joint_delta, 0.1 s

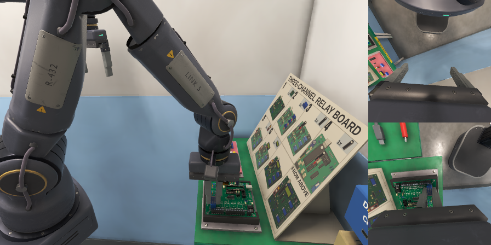R joints 41 16 -4 113 -22 39 -54, 303 -464 55, 0 0 -100, -43 90 0, 11. L joints -44 25 1 82 -15 87 47, 377 -16 319, 0 0 -100, 0 100 0, 110. Torso joints 507. Base. Camera -75 -631 460, 76 49 -43, 52 -85 -4

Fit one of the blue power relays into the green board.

R500503499502499495502498 B500500500
